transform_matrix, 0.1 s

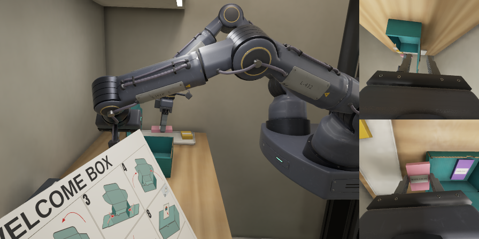R 541 -248 905, 11 2 -99, -1 100 1, 54. L 654 57 971, -6 -76 -64, 100 -8 -1, 40. Base. Camera 559 813 1222, -8 -96 -26, -100 7 4
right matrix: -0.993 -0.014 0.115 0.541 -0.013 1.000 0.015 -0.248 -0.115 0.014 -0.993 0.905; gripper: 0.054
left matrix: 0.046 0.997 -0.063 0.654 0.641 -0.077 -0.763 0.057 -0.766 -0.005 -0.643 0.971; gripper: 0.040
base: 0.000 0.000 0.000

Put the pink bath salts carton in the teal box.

right matrix: -0.992 0.047 0.114 0.553 0.048 0.999 0.008 -0.197 -0.114 0.014 -0.993 0.909; gripper: 0.048
left matrix: 0.045 0.997 -0.063 0.654 0.641 -0.077 -0.763 0.057 -0.766 -0.006 -0.643 0.971
